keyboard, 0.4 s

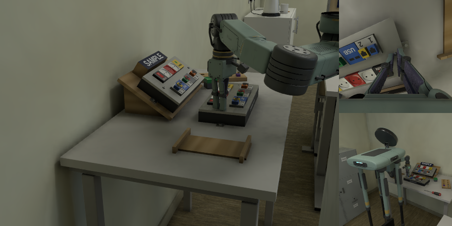R 159 403 1158, 0 100 0, -64 0 -77, 8. Base. Camera 464, -1 35 94, 100 1 0

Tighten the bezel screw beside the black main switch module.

> d1 e11 x8
